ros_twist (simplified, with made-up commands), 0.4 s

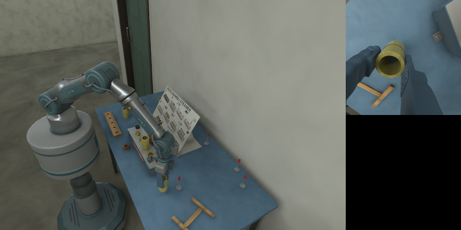R 411 -507 103, 0 0 -100, 77 63 0, 42. Base. Camera 113 -1123 1009, 39 70 -60, 88 -47 1

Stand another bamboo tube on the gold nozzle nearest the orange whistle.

twist: {linear: {x: 0.001, y: 0.005, z: 0.019}, angular: {x: 0.00, y: 0.00, z: 0.00}}
gripper: {position: 0.033}
cmd_vel: {linear: {x: 0.000, y: 0.000}, angular: {z: 0.000}}
